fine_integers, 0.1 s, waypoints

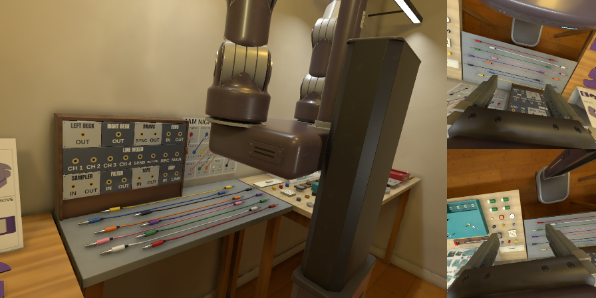R 91 -451 418, 0 0 -100, 0 100 0, 94. L 286 -28 464, 0 0 -100, 0 100 0, 94. Base. Camera -295 587 456, 67 -71 -21, -70 -70 12
9109,-45126,41779,2,-31409,-42,9400,28592,-2768,46375,1,-31413,-52,9400,0,0,0

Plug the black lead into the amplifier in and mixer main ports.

9177,-45186,41815,2,-31414,-17,9400,28543,-2678,46381,1,-31423,-22,9400,2452,-6131,-496
